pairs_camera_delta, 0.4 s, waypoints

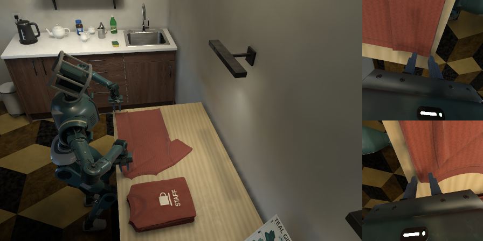R -353 304 1627, -3 78 62, 97 -13 21, 30. L -514 -86 2097, -3 78 63, -97 12 -20, 30. Base. Camera 1318, 5 -78 -62

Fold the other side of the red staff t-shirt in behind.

R: position x=+26 y=-44 z=-22 rotation rx=-0.9 ry=-2.9 rz=+3.5 grip=+4 | L: position x=+22 y=-41 z=-26 rotation rx=-1.1 ry=-3.0 rz=+3.6 grip=+5 | base forward=+0 left=+0 turn_left=+0.0
